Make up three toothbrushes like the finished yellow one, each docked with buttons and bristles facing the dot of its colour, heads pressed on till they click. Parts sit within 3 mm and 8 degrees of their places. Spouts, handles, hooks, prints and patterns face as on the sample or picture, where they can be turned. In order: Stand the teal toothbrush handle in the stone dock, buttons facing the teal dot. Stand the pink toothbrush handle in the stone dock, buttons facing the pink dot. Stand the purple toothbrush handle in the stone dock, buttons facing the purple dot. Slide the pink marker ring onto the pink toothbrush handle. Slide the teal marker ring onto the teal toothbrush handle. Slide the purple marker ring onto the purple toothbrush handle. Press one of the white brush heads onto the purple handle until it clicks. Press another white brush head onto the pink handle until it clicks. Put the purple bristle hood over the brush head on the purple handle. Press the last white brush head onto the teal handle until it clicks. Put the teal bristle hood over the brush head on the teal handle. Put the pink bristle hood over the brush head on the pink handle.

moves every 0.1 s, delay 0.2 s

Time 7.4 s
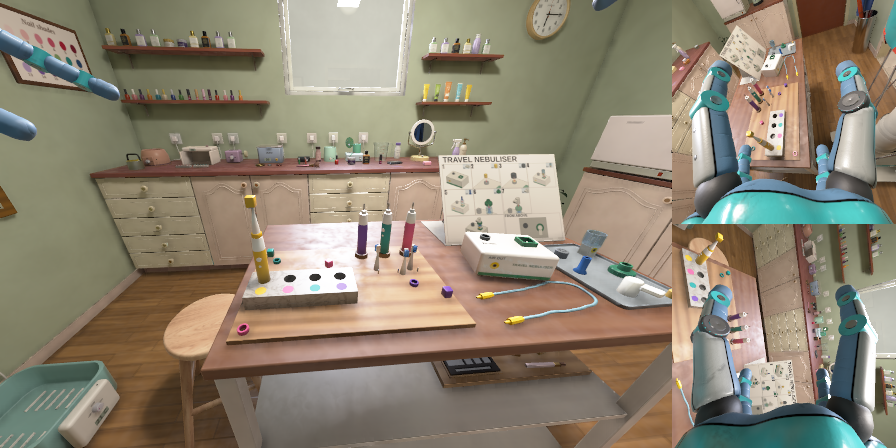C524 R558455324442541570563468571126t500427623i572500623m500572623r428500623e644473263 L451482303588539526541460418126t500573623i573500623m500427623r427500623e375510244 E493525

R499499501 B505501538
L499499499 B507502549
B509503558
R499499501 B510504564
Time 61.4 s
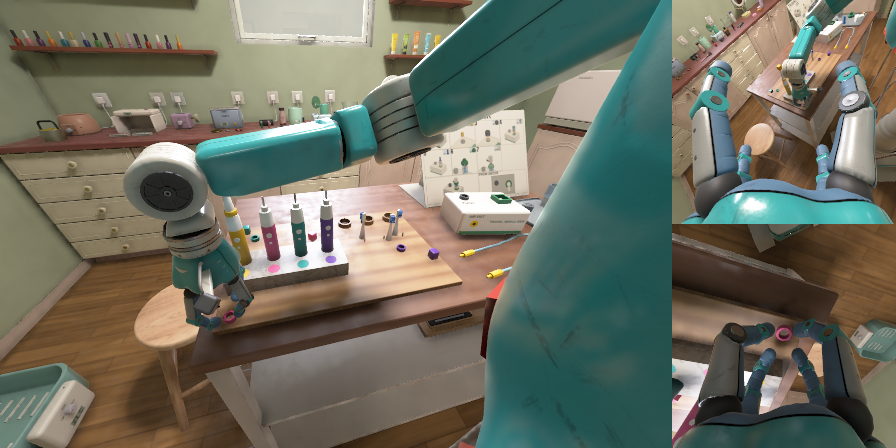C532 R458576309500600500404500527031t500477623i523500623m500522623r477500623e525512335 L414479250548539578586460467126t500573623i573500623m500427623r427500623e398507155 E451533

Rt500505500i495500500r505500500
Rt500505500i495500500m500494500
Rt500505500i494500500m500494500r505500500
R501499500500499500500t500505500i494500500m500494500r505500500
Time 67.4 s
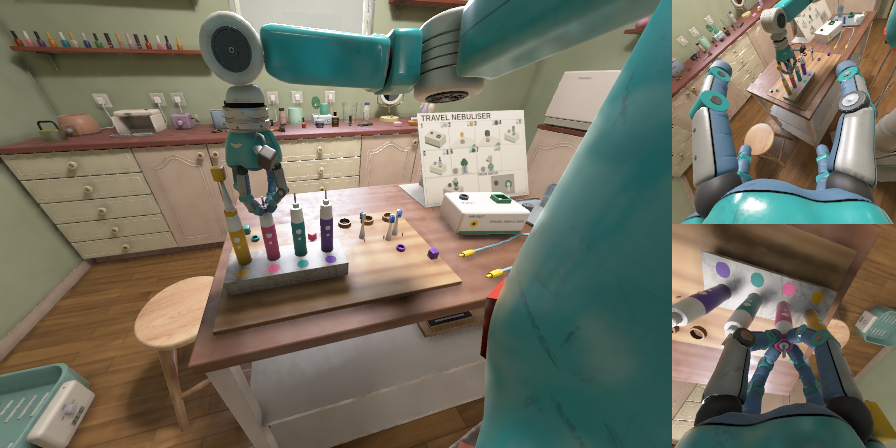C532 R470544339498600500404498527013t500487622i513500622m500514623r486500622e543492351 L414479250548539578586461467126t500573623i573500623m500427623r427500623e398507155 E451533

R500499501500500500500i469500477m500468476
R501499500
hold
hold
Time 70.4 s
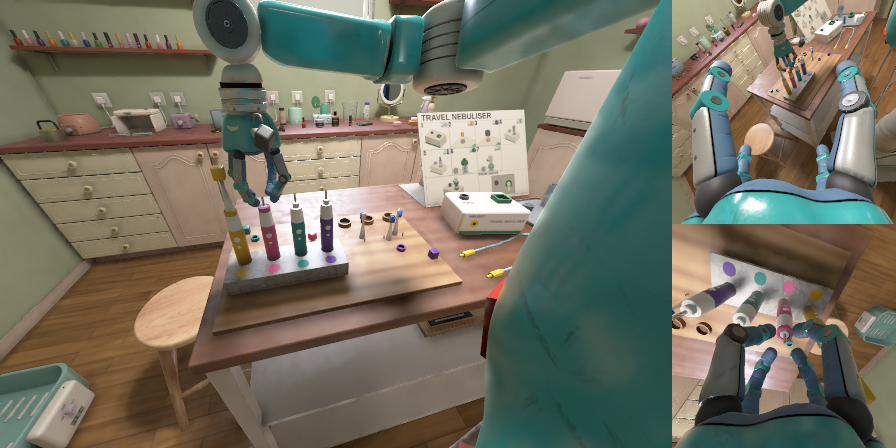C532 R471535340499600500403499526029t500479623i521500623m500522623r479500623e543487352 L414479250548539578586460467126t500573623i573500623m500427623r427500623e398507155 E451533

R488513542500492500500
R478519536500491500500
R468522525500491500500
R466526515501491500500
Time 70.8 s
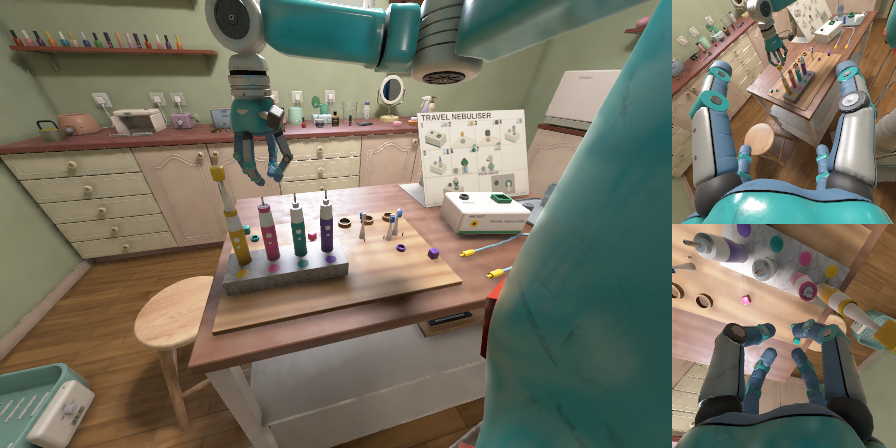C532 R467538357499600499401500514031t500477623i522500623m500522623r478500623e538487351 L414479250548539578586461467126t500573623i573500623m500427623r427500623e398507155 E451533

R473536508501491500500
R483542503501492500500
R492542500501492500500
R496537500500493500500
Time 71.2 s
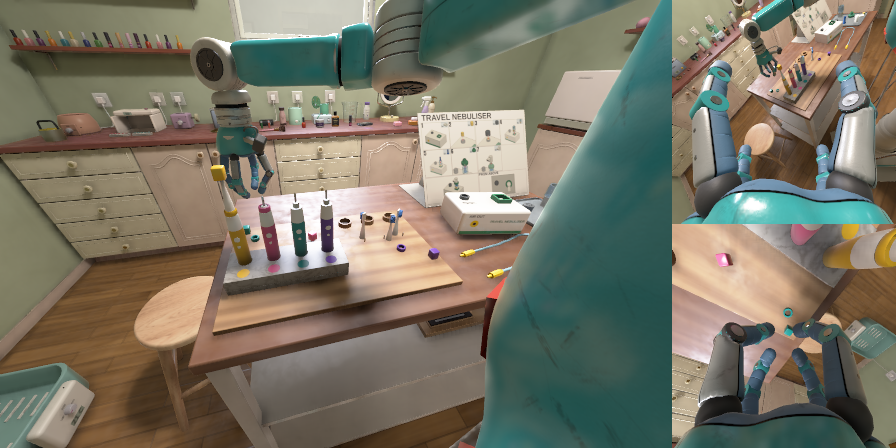C532 R454552363500600499400500500032t500477623i522500623m500522623r477500623e523493344 L414479250548539578586460467126t500573623i573500623m500427623r427500623e398507155 E451533

R499531500500495500500
R500524499501496500500
R500516499
R500508499500499501500
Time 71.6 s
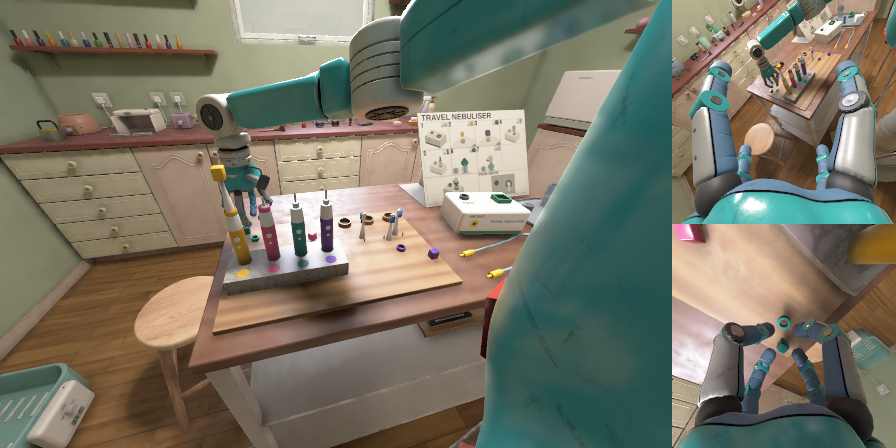C532 R453568363501600499400501491032t500477623i522500623m500522623r477500623e518499339 L414479250548539578586460467126t500573623i573500623m500427623r427500623e398507155 E451533

R501502499
hold
hold
hold
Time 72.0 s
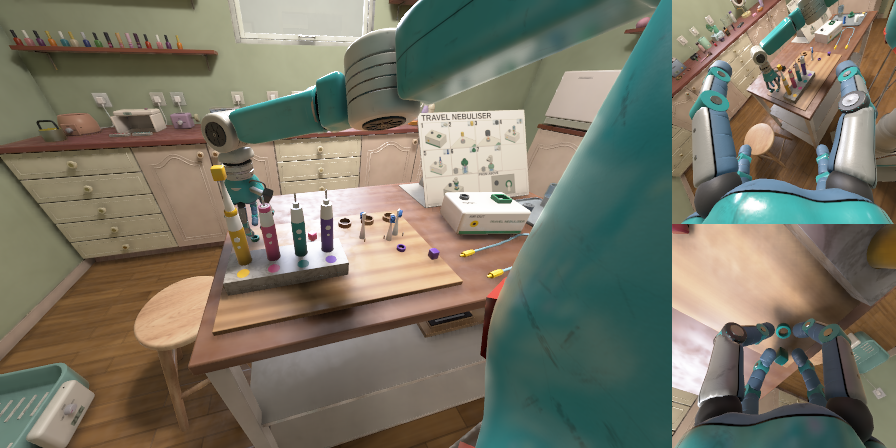C532 R452572363501600499401500489032t500477623i522500623m500522623r477500623e518500338 L414479250548539578586460467126t500573623i573500623m500427623r427500623e398507155 E451533

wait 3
R499503500501499500500
R498509500
R499512500
R501513500
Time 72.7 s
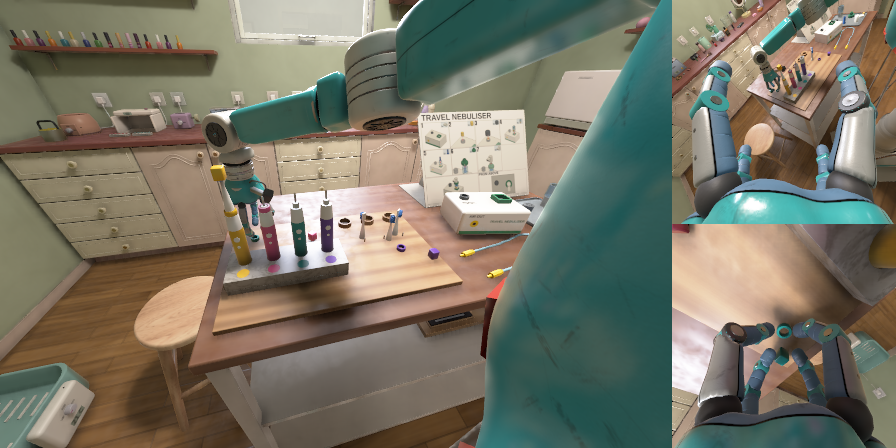C532 R452573363501600500401501489032t500477623i522500623m500522623r477500623e516501337 L414479250548539578586460467126t500573623i573500623m500427623r427500623e398507155 E451533

R501511500500501500500
R501507499500503500500t500504500i496500500m500496500r505500500
R500502499t500505500m500495500
R501500499500500500500i496500500m500495500r505500500
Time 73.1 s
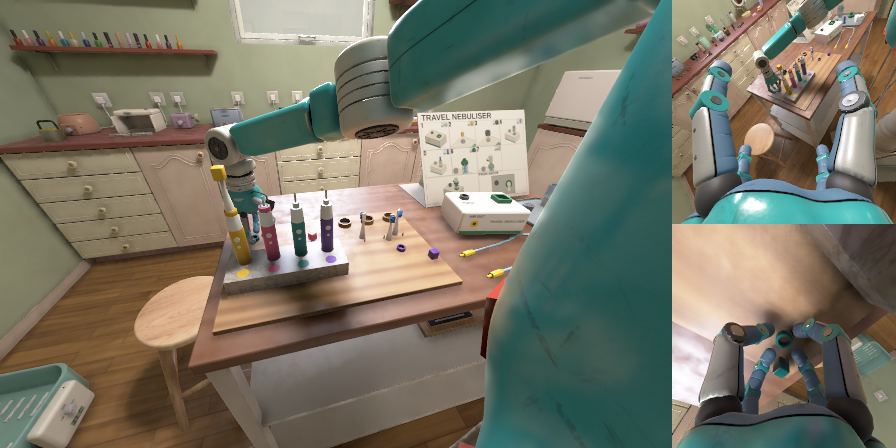C532 R452579363501600500401501489032t500477623i522500623m500522623r477500623e514502334 L414479250548539578586460467126t500573623i573500623m500427623r427500623e398507155 E451533

R501500499500498500500t500505500i495500500m500495500r506500500
Rt500505500i495500500m500495500r507500499
R501500498500499500500i495500500m500495500r507500499
Rt500505500i495500500m500494500r508500499
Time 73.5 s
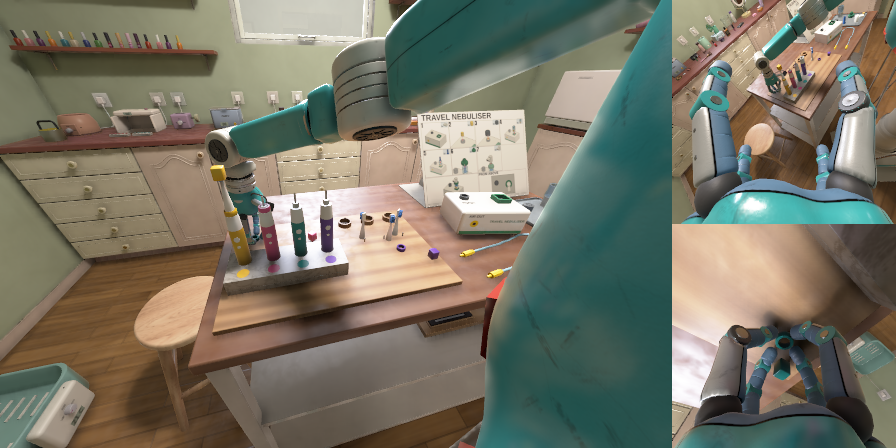C532 R452579364501600501401501490020t500483623i517500623m500517623r480500624e514502334 L414479250548539578586460467126t500573623i573500623m500427623r427500623e398507155 E451533

R501500498499499500500t500499500i500500499m500500499r506500500
Rt500507496i490500495m500490495r509500495
Rt500514492i481500489m500480488r518500489
R501501499500500500500t500519488i474500483m500473482r525500482
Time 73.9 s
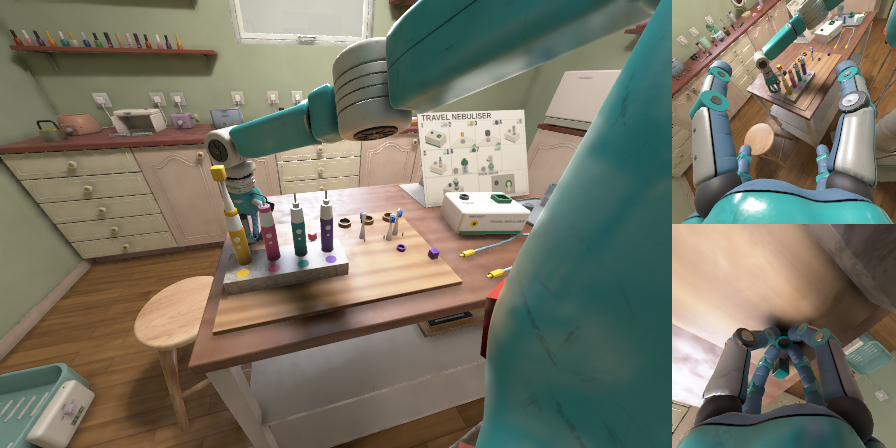C532 R452578364500600500401500488018t500484624i516500624m500516624r485500624e514502334 L414479250548539578586460467126t500573623i573500623m500427623r427500623e398507155 E451533

R501499499t500518490i475500484m500474484r524500484
R502492499500499500500t500517490
R502484499500498500500r523500485
R502473499500496500500e512488514
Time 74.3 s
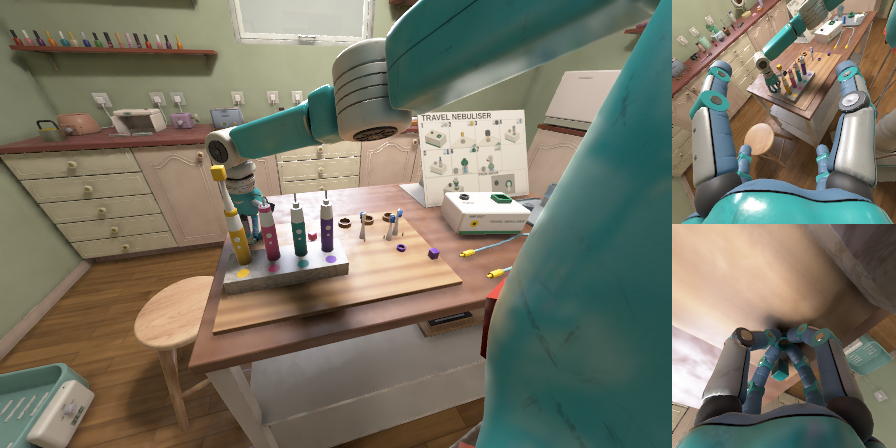C532 R452579363500600500401500488014t500486622i514500622m500514623r486500622e515502335 L414479250548539578586460467126t500573623i573500623m500427623r427500623e398507155 E451533

R504465497500493500500e516484518
R510459494500490500500
R515455490500489500500
R521455486500489500500
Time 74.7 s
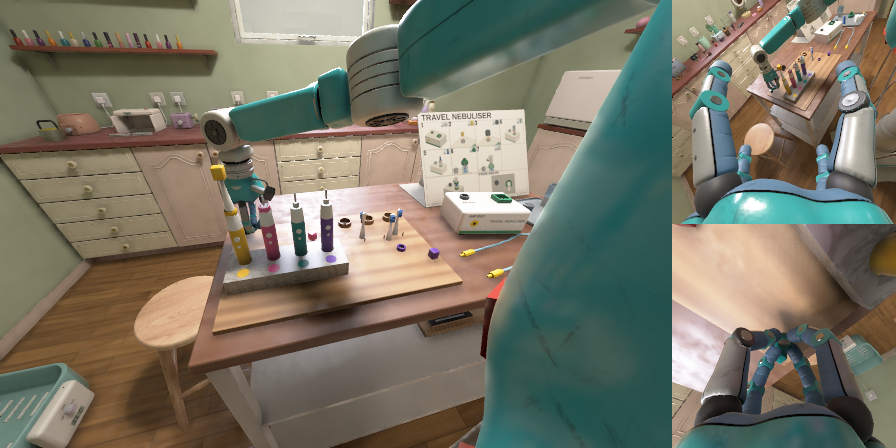C532 R453569363500600501402500482014t500486622i514500622m500514623r486500622e520498340 L414479250548539578586460467126t500573623i573500623m500427623r427500623e398507155 E451533

R525458482499489500500
R529462480499488500500
R531465478500488500500
R533468477500488500500
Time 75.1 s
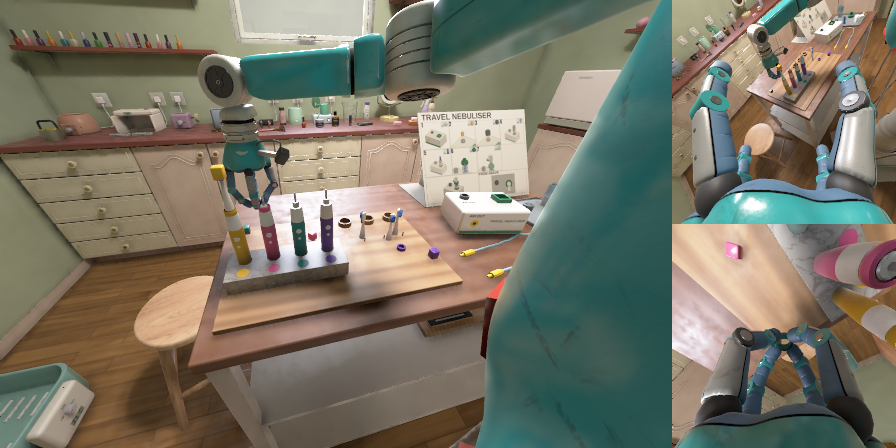C532 R463548356500600501407500464014t500486622i514500622m500514623r486500622e537489350 L414479250548539578586460467126t500573623i573500623m500427623r427500623e398507155 E451533

R534471476499488500500
R532479477499489499500
R529488480500491499500
R519503487500494500500
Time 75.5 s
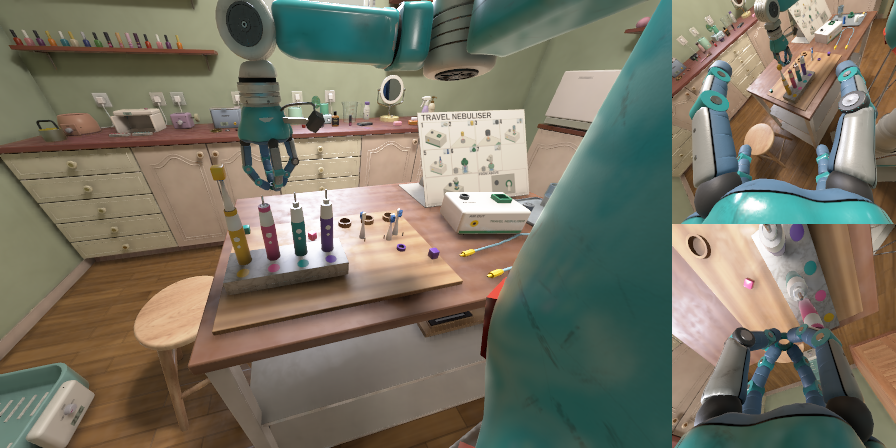C532 R475536348499600501414500449014t500486622i514500622m500514623r486500622e548485353 L414479250548539578586460467126t500573623i573500623m500427623r427500623e398507155 E451533

R508515494499497500500e507504499
R503516498
R500511499m501475483
R500506499m501475483
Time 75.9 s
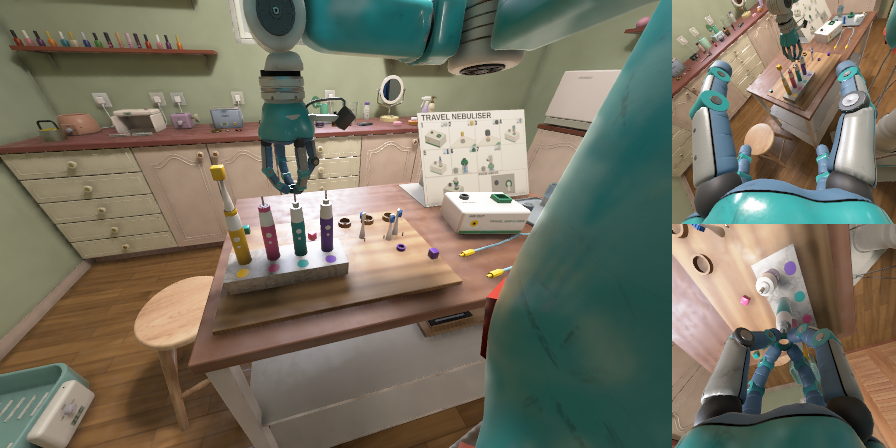C532 R484538342500600500419500441014t500486622i514500622m500514623r486500622e556484354 L414479250548539578586460467126t500573623i573500623m500427623r427500623e398507155 E451533

Rm501475483
Rm501475484
Rm501475484
Rm501475484r523500486
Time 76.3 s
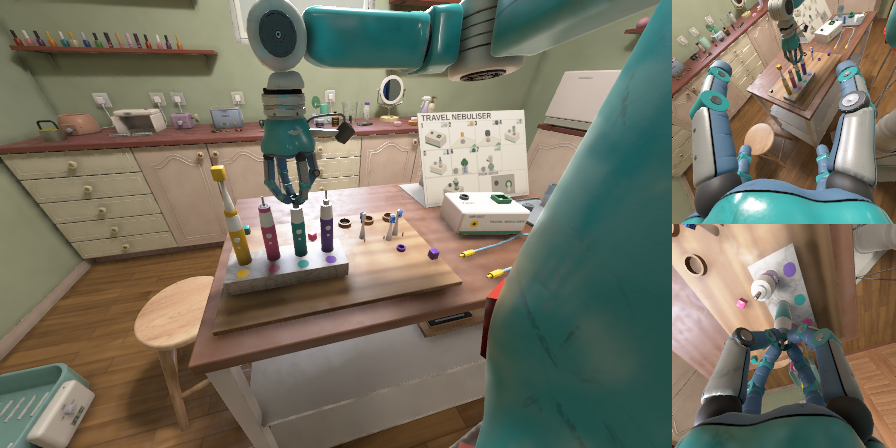C532 R484541342500600500419500441014t500486622i514500622m500514623r486500622e556485353 L414479250548539578586460467126t500573623i573500623m500427623r427500623e398507155 E451533

Rm502475484
Rm502475484
Rm502475484
Rm502475484
Rm502475484
Rm502475484
R501498500m502475484
Rm502475484
R501499500m502475484
R501500500m502475484
R501501500m502475484
R500501500m502475484
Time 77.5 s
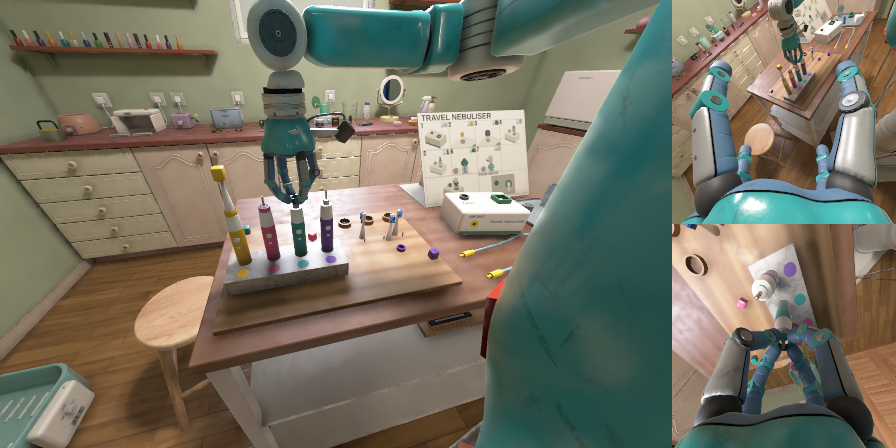C532 R484541342500600500419500441014t500486622i514500622m500514623r486500623e556485353 L414479250548539578586460467126t500573623i573500623m500427623r427500623e398507155 E451533

R500501500m502475484
R501501499m502475484
R501502499m502475484
R501504499m502475484
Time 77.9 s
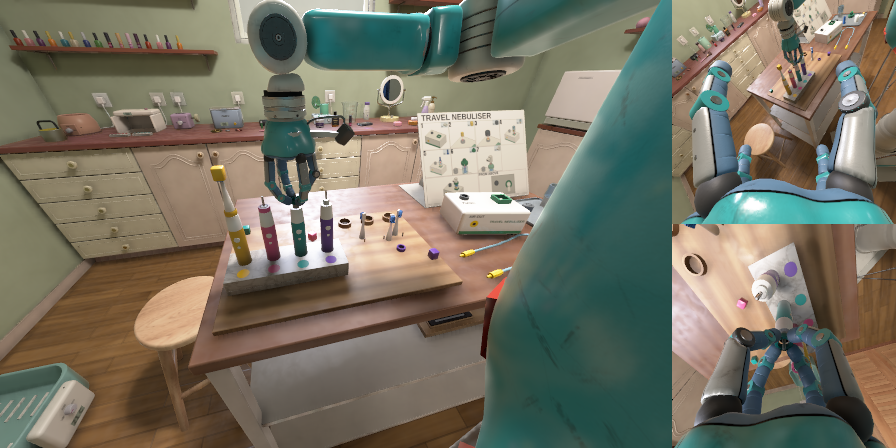C532 R484542342500600500419500441014t500486622i514500622m500514623r486500623e556486353 L414479250548539578586460467126t500573623i573500623m500427623r427500623e398507155 E451533

R501505500m502475484
Rm502475484
R501501499m502475484
Rm502475484
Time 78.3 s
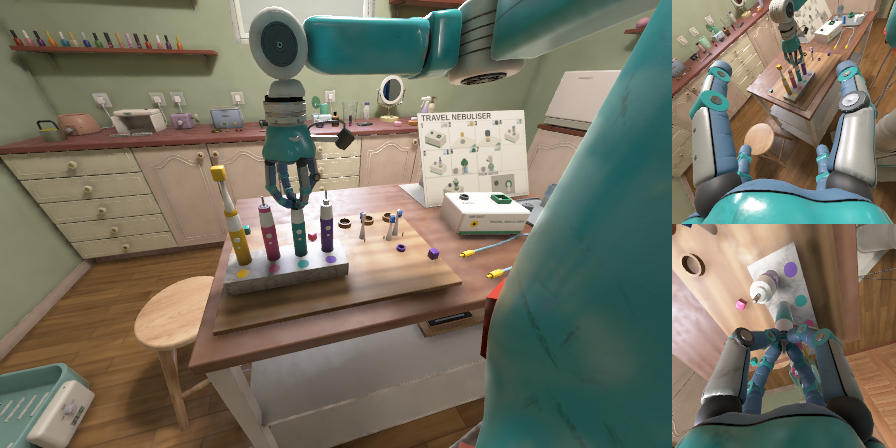C532 R484543342500600500419500441014t500486622i514500622m500514623r486500623e556487353 L414479250548539578586460467126t500573623i573500623m500427623r427500623e398507155 E451533

Rt501517490m502475484
Rt500514492i480500488m502479488r519500489
Rt500505497i492500496m501492496r508500496
Rt500499500i501500500m500501500r499500500
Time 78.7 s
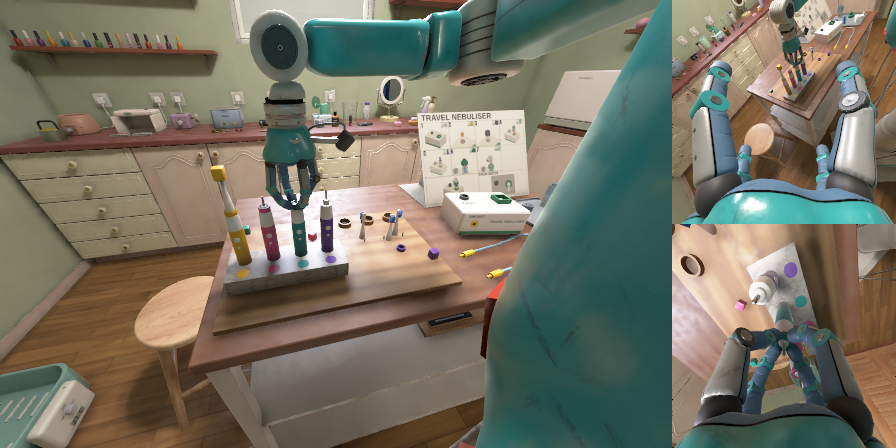C532 R484543342500600500419500441014t500486622i514500622m500514623r486500623e556487353 L414479250548539578586460467126t500573623i573500623m500427623r427500623e398507155 E451533

Rt500498500i502500500m500502500r498500500
Rt500497500i503500500m500503500r497500500
Rt500496500i504500500m500503500r496500500
R500499500t500495500i505500500m500505500r495500500
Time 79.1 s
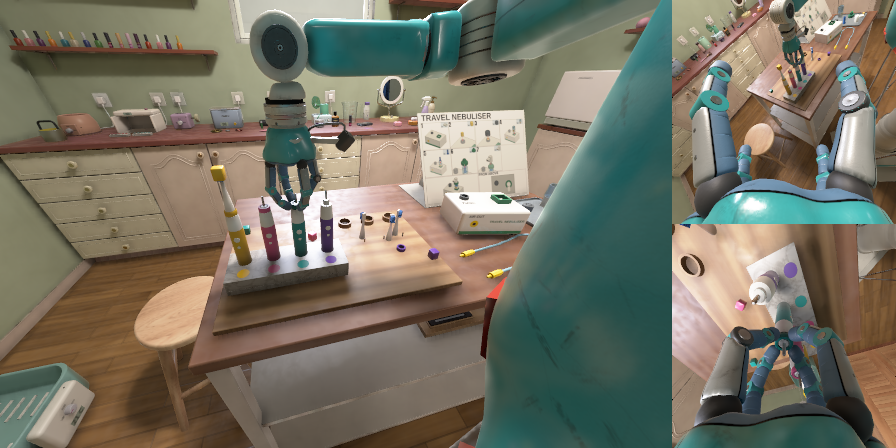C532 R484543342500600500419500441019t500484623i516500623m500516623r484500623e556487353 L414479250548539578586460467126t500573623i573500623m500427623r427500623e398507155 E451533

hold
hold
hold
hold
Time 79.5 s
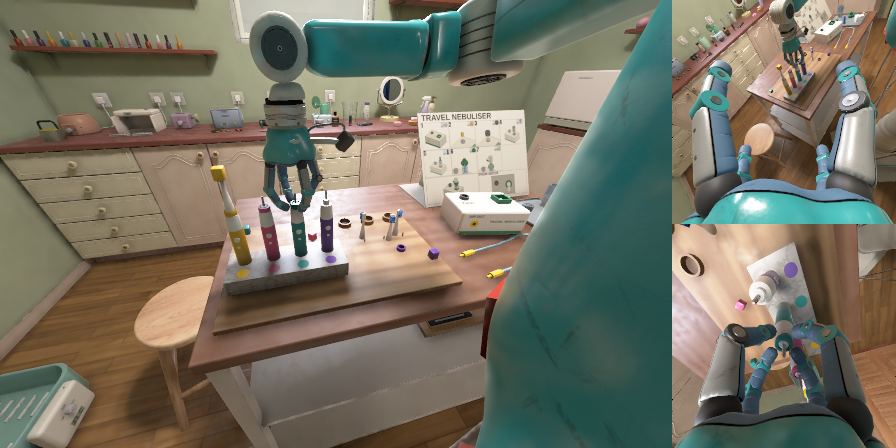C532 R484544342500600500419500441028t500479623i521500623m500521623r479500623e556487353 L414479250548539578586460467126t500573623i573500623m500427623r427500623e398507155 E451533

R501492499
R501483499
R503473500501498500500
R507466501500496501500
R524474505500493500500
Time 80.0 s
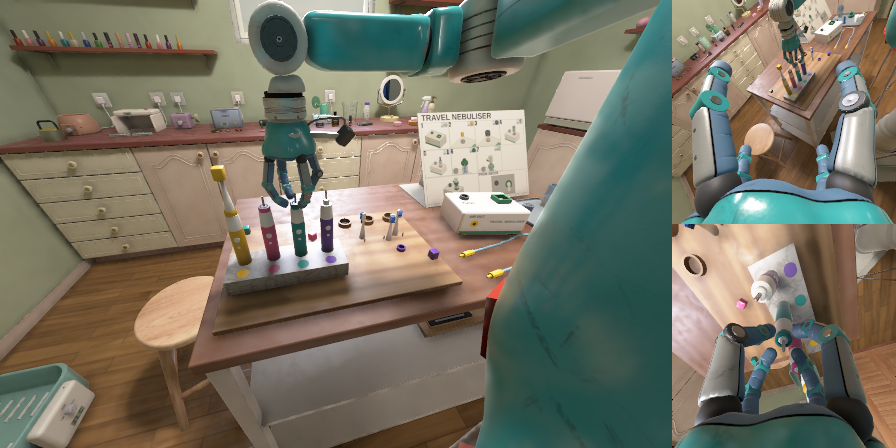C532 R484540342500600500419500441029t500479623i521500623m500521623r479500623e556485353 L414479250548539578586460467126t500573623i573500623m500427623r427500623e398507155 E451533

R541488509500491500500t500498500i501500500m500502500r498500500
R549502510500491500500
R549512510500490500500m500501500
R547518510500490500500
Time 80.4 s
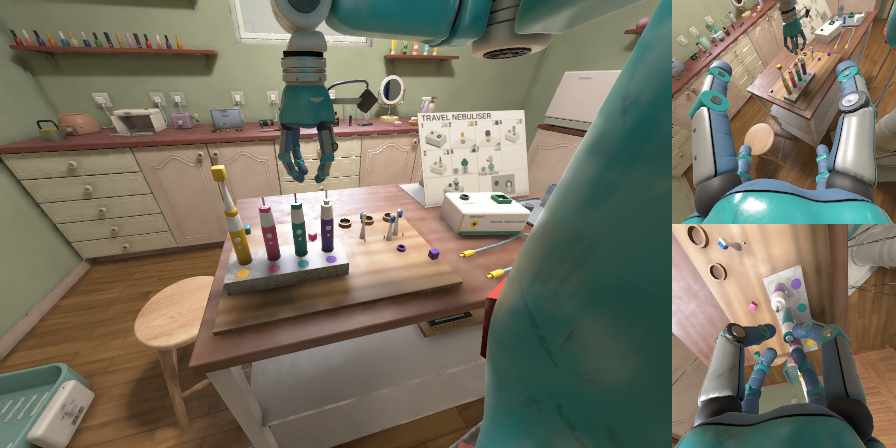C532 R497531345499600501427500432030t500478623i522500623m500522623r478500623e572476353 L414479250548539578586460467126t500573623i573500623m500427623r427500623e398507155 E451533

R546521510500490500500
R545524510500490500500
R544527509500490500500
R540531508500490500500
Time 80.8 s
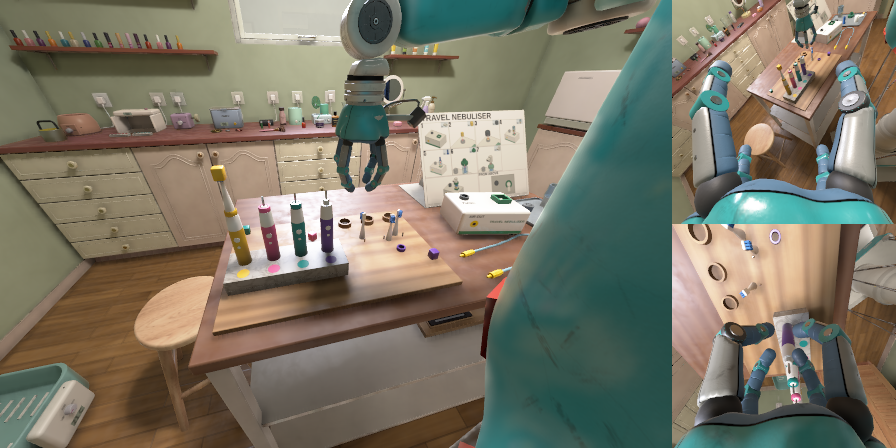C532 R517540350499600501438500421032t500477623i522500623m500523623r477500623e590469347 L414479250548539578586460467126t500573623i573500623m500427623r427500623e398507155 E451533

R536535508500491500500
R530537507500491500500
R522536505500491500500
R514532502500493500500
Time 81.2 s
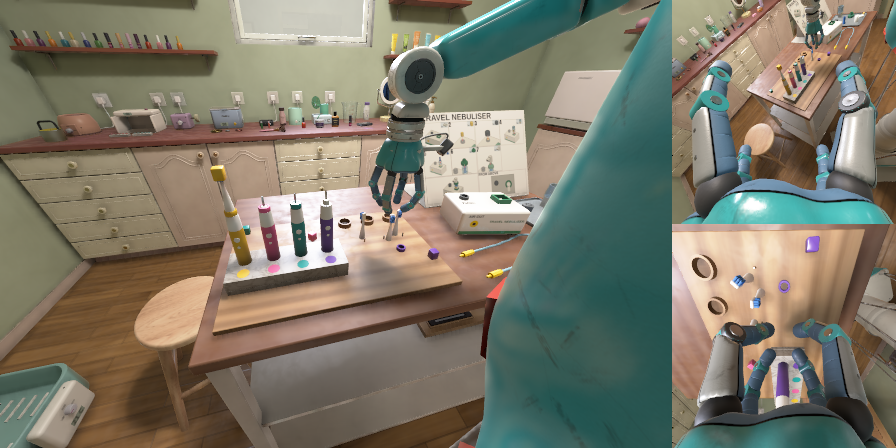C532 R534555354499600501450500413032t500477623i522500623m500523623r477500623e598467343 L414479250548539578586460467126t500573623i573500623m500427623r427500623e398507155 E451533

R507527501500495500500
R503520500501497500500
R501513500501498500500
R501505500
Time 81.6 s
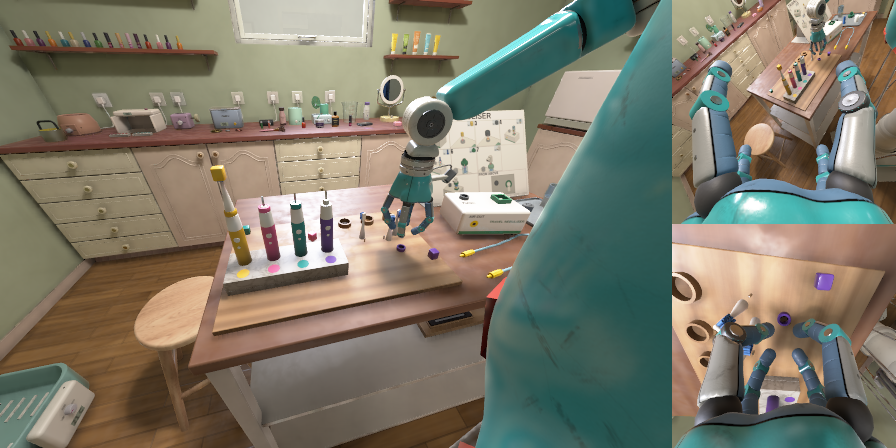C532 R539568355499600501460500409032t500477623i522500623m500523623r477500623e598474343 L414479250548539578586460467126t500573623i573500623m500427623r427500623e398507155 E451533

R500501499
hold
hold
hold
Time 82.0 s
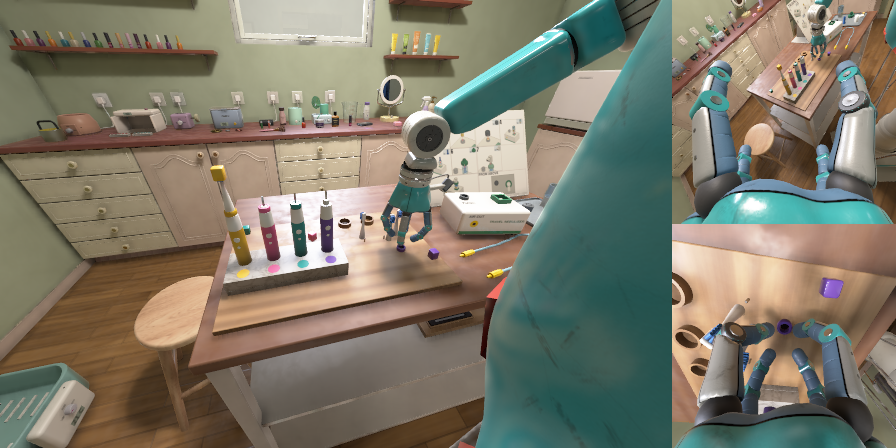C532 R540571355499600501461501408032t500477623i522500623m500523623r477500623e598475343 L414479250548539578586461467126t500573623i573500623m500427623r427500623e398507155 E451533

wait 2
R502503500
R503508500499500499500
R503513500
R501514500
R501511500500499500500
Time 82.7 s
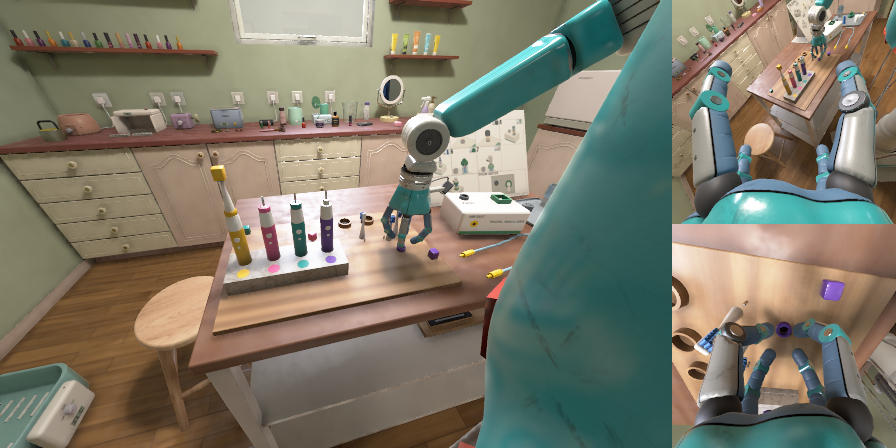C532 R540574355500600500460500408032t500477623i522500623m500523623r477500623e597478343 L414479250548539578586461467126t500573623i573500623m500427623r427500623e398507155 E451533

R500507499500498500500t500503500i497500500m500496500r504500500
R500503500t500504500i496500500m500495500r505500500
Ri496500500m500495500
R500499500500501501500t500504500i496500500m500495500r505500500
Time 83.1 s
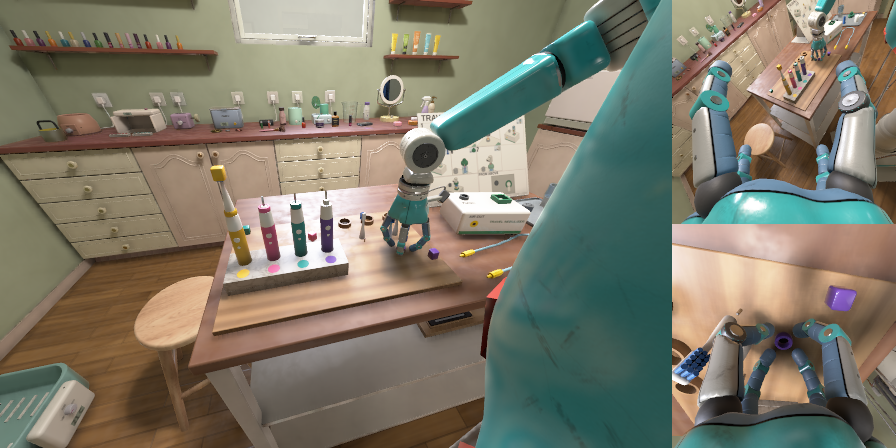C532 R540579355500600500462500407029t500478623i521500623m500521623r478500623e597481343 L414479250548539578586460467126t500573623i573500623m500427623r427500623e398507155 E451533

Rt500504500i496500500m500495500r505500500
R501498499500501500500t500504500i496500500m500495500r505500500
Rt500504500i495500500m500494500r505500500
R500499500501501500500t500502500i495500500m500499499r501500499
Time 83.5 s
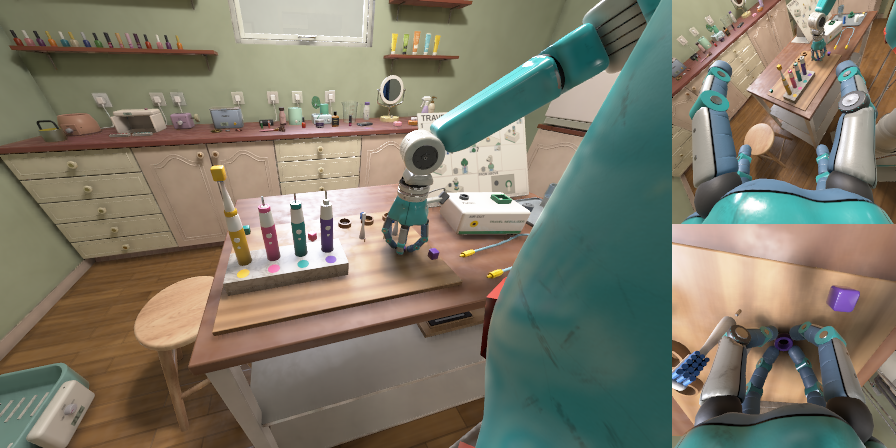C532 R540579356500600500461500408020t500482623i517500623m500516623r483500623e597481343 L414479250548539578586460467126t500573623i573500623m500427623r427500623e398507155 E451533

Rt500503498i494500497m500493496r507500496
R500499500500500500500t500510494i485500491m500483490r517500490
Rt500515491i479500486m500477486r523500486
Rt500511494i483500490m500482490r518500490
